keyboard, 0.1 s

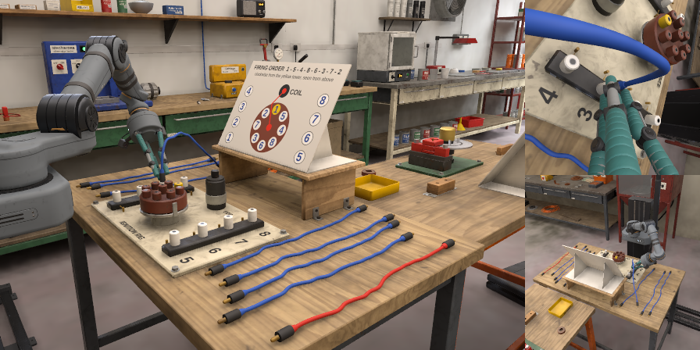R -307 363 1240, 37 70 -61, 35 -72 -60, 20. Base. Camera 446, 0 29 96, 100 1 0

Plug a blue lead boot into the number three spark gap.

> f1 x19
